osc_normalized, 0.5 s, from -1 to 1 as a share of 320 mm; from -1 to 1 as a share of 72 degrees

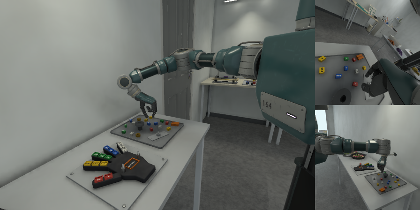R 443 -406 99, -6 0 -100, -99 -15 6, 9, tips 15 29 125, 15 64 125, 6 44 74, -10 40 66, -21 39 60. Base. Camera 385 355 407, 2 -95 -31, -100 -1 -3

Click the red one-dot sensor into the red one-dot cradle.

[-0.007, -0.003, -0.192, -0.005, 0.009, 0.005, 0.81, 0.000, 0.000, 0.000, 0.000, 0.000, 0.000, 0.000, 0.000, 0.000, 0.000, 0.000, 0.000, 0.000, 0.000, 0.000, 0.000, 0.000, 0.000]
